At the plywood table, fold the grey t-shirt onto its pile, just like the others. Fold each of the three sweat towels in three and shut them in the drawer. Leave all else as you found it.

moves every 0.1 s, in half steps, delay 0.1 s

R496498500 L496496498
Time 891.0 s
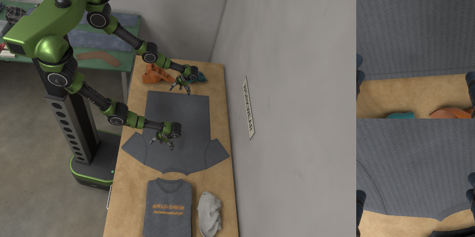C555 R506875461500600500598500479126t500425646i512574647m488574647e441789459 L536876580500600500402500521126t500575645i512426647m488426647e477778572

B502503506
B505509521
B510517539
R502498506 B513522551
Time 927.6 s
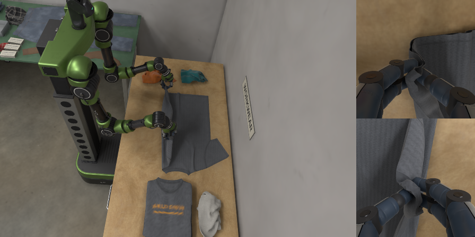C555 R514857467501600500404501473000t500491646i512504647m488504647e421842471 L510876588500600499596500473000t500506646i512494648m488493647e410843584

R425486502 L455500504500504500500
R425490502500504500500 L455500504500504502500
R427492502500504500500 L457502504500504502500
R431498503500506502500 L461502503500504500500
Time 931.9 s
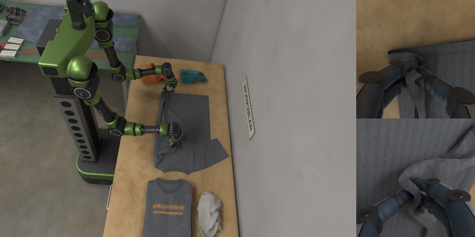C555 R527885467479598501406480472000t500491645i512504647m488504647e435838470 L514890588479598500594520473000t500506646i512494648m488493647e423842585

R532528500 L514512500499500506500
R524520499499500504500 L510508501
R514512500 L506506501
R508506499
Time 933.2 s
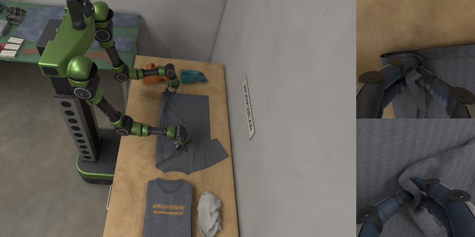C555 R535891466476597500407477472000t500491645i512504647m488504647e446833469 L517893589476597500593523473000t500506646i512494648m488493647e428841585

R517502492 L501500506
R517502494 L501500506
R517500494 L501500504
R513502496 L502500502
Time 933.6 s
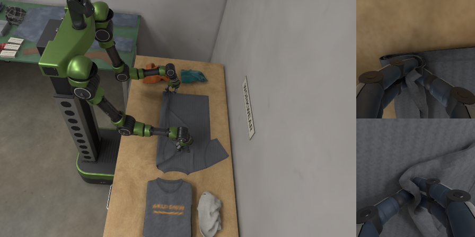C555 R539892465476597500407477472000t500491645i512504647m488504647e449832468 L518893590476597500593523473000t500506646i512494648m488493647e428841586

hold
R502500498
hold
hold
hold
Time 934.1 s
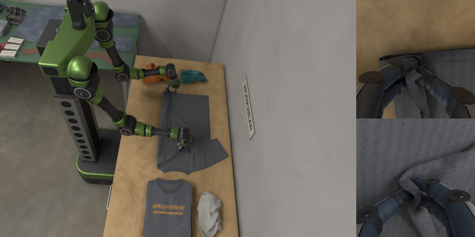C555 R540892464476597500407477472000t500491645i512504647m488504647e451831468 L518893590476597500593523473000t500506646i512494648m488493647e429841586

hold
Rt500525485i500480488m500482489 Lt500475484i500521488m500520489
R498496500500500498500t500508494i500497495m500498496 L500498502500500498500t500492493i500505495m500505495
R498496500501500494500t500488499i500516499m500516499 L500498502501500496500t500512499i500487499m500488499
Rt500480501i500520500m500522501 L500496500501500494500t500520500i500481499m500482500
R500496500499500492500t500478502i500523501m500523501 L498496500501500492500t500522501i500480500m500481501
R500498500499500492500t500488501i500514501m500513501 L498496500499500492500t500513501i500488500m500489501
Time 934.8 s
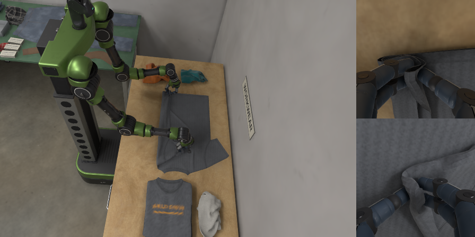C555 R540892464478598501406479472015t500483644i512515646m488516646e450831468 L518893590477597500594522473013t500515644i512486646m488485646e428841586

Rt500496500i500505500m500504500 Lt500504500i500496500m500496500
R498496500501500494500 L500496500499500494500
R502486500501500492500t500501500 L502488500499500492500t500499500m500501500
R506474499499500490500 L506478501499500490500
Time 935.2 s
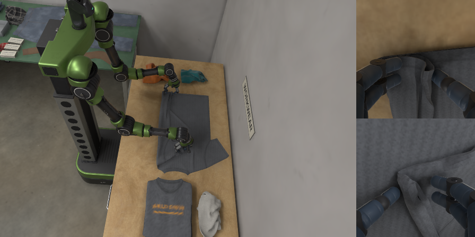C555 R540892464482598500406482472040t500471646i512527647m488528647e448832468 L518893590481598500595518473036t500527645i512474646m488474647e426841585

R510462499500500488500 L510464499500500488500
R512452500500500488500 L512452500500500488500
R516442500500500488500 L516444498500500488500
R518440498500500488500 L520440499500500488500
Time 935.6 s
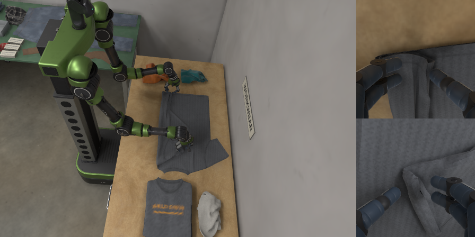C555 R542887464488599500405488472038t500472645i512527647m488527647e446833468 L520888590487599500595512473034t500526645i512475646m488475647e425842585

R514454500 L516454500
R508474499
hold
hold
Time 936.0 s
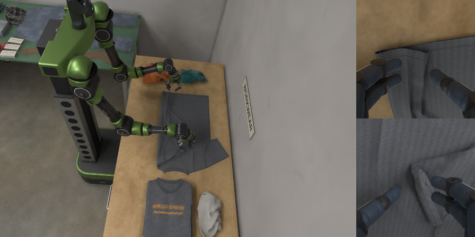C555 R545879464493600500404493472038t500472645i512527647m488527647e447833468 L523881590492600500596507473034t500526645i512475646m488475647e426841586

hold
R502492500500500498500t500497500i500503500m500503500 L504490499500500498500
R508482499 L510482499
R520468499499500496500 L523468497501500496500
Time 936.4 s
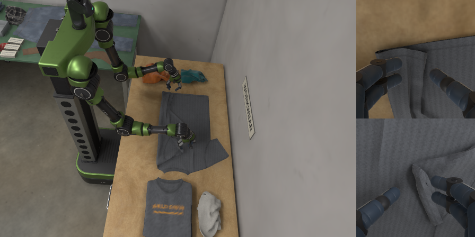C555 R545878464493600500404494472041t500471646i512528647m488528647e447833468 L524880590493600500596507473034t500526645i512475646m488475647e426841586

R531456498499500494500m500501500 L534456499501500494500
R541448497499500494500 L545448496501500492500
R545446498501500494500 L551444497499500492500
R549446498501500494500 L553444495
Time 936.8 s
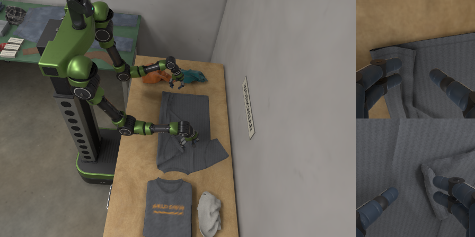C555 R551872464496600500404496472044t500469646i512530647m488530647e450831468 L529873590496600500596504473034t500526645i512475646m488475647e431840586

R551450497501500494500 L555446495499500494500
R553452497 L557452496
R555458497501500496500 L559456498501500496500
R555460497 L563460496
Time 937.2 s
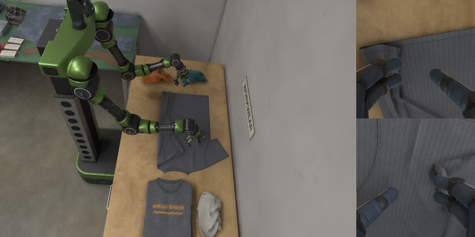C555 R559864463499600500404499472044t500469646i512530647m488530647e458826467 L539865589499600500596501473034t500526645i512475646m488475647e440837586

R557464498 L563464496
R559468496 L565466497
R561470496 L567468497
R565472497498502498500 L569470495
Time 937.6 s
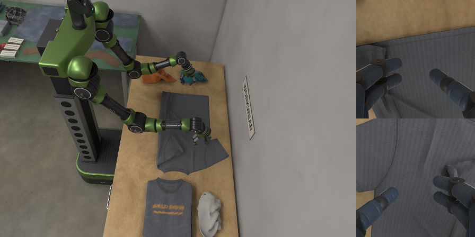C555 R569859463499600500404499472044t500469646i512530647m488530647e466819466 L550859588499600500596501473034t500526645i512475646m488475647e450833587

R565474497 L571474495
R567478497 L571476495
R563480496500502498500 L569480497
R551484497 L555484497
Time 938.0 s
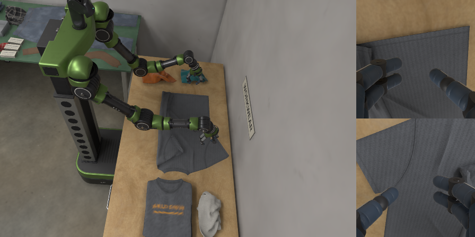C555 R580855462499600500404499473044t500469646i512530647m488530647e476809466 L561856588499600500596501473034t500526645i512475646m488475647e461826587

R535488497 L539490497
R518494498 L520492499
L508494499
hold
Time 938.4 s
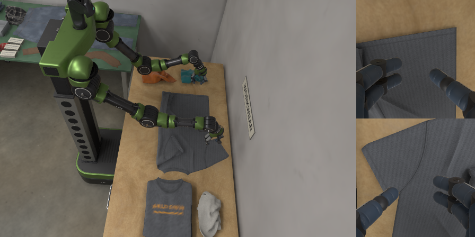C555 R587854462500600500404500473044t500469646i512530647m488530647e482800465 L568854588499600500596501473034t500526645i512475646m488475647e468821587

R496498501500500500500
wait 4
R496496499
hold
hold
hold
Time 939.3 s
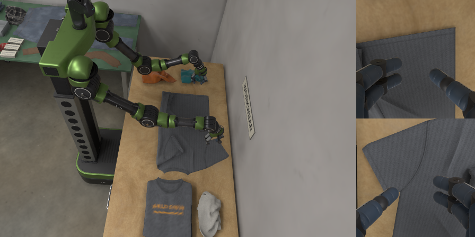C555 R587854462500600500404500473044t500469646i512530647m488530647e483800465 L568854588499600500596500473034t500526645i512475646m488475647e468821587

B503500500
B512500500
B523500501
B533500502
B538500502
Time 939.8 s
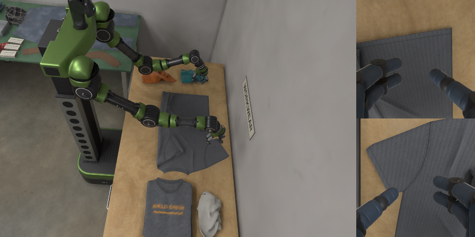C555 R590853462500600500404500473044t500469646i512530647m488530647e488799465 L572853588500600500596500473034t500526645i512475646m488475647e473821587

B538500502
B532500501
B521500501
B509500500
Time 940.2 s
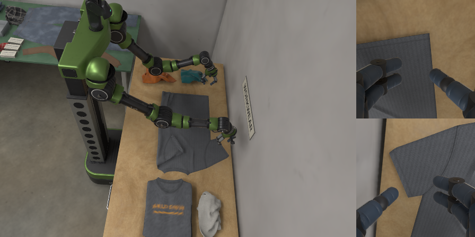C555 R608855463499600500404499473044t500469646i512530647m488530647e503799465 L589855588499600500596501474034t500526645i512475646m488475647e487821587

hold
hold
hold
hold
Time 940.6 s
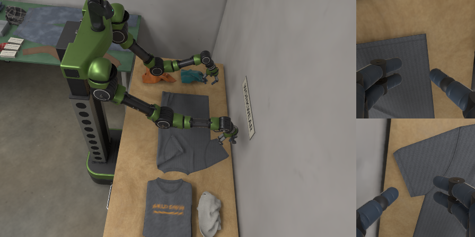C555 R608853463500600500404500473044t500469646i512530647m488530647e504801465 L589853588500600500596500474034t500526645i512475646m488475647e489821587

hold
hold
hold
hold
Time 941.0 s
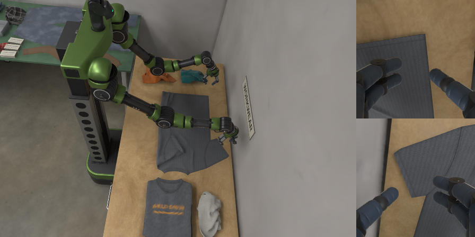C555 R609854463500600500404500473044t500469646i512530647m488530647e505799465 L590854588499600500596501474034t500526645i512475646m488475647e489821587

hold
hold
L500500500
hold
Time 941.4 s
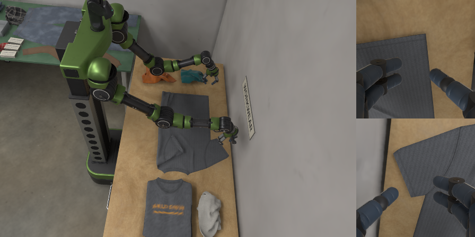C555 R609854463500600500404500473044t500469646i512530647m488530647e505800465 L590854588500600500596500474034t500526645i512475646m488475647e489821587

L498500500
R496506499e504502501 L496506499e504506501
R494520499e504514501 L496520499e504518501
R496538499e504530501 L496536499e504534501
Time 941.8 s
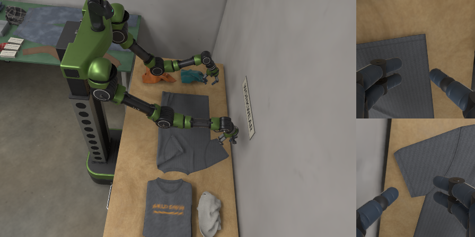C555 R609854463500600500404500473044t500469646i512530647m488530647e505800465 L590854588499600500596500474034t500526645i512475646m488475647e489821587

R498554500e506540501 L498554500e502546500
R498564502e506546501 L498564500e502554500
R498562502e504548501 L498564500e502554500
R496556501e504548501 L498558500e504552501
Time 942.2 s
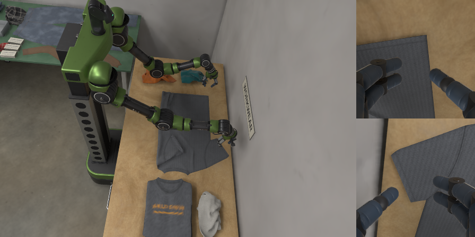C555 R609862462500600500404500473044t500469646i512530647m488530647e505806465 L590862588499600500596501474034t500526645i512475646m488475647e489828587

R496552499e504548501 L498554502e504550501
R496550499e504548499 L496552501e504552501
R496554499e506548499 L498554502e504552501
R498552500e506548499 L498552500e504552501
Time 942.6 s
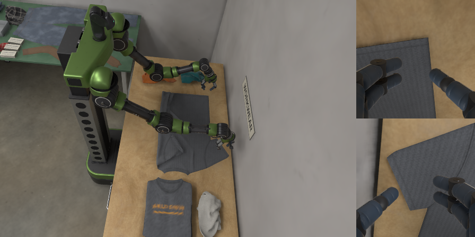C555 R609871463500600500404500473044t500469646i512530647m488530647e505816465 L590872588499600500596500474034t500526645i512475646m488475647e489837587

R498554500e506548501 L498554500e504552501
R498552500e506548501 L498554500e504552501
R496550499e504548501 L498552500e504552501
R496542501e504548501 L498542500e506550501
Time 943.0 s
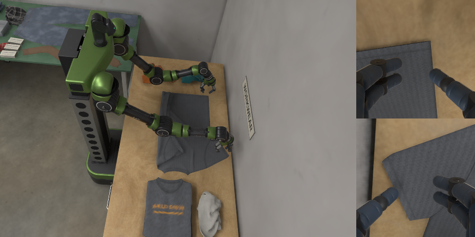C555 R609880463500600500404500473044t500469646i512530647m488530647e505824465 L590881588499600500596500474034t500526645i512475646m488475647e489846587

R496528501e504536501 L498526500e506536499
hold
L498502500
hold
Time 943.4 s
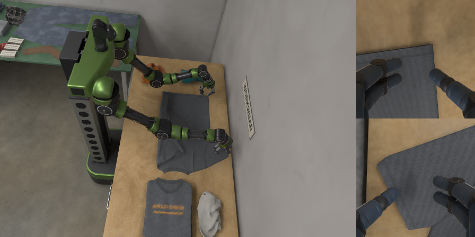C555 R609886463500600500404500473044t500469646i512530647m488530647e505832465 L590886588499600500596500474034t500526645i512475646m488475647e489853587

hold
R498504500 L496506499
R500510498 L496512499
R500518498 L496518497
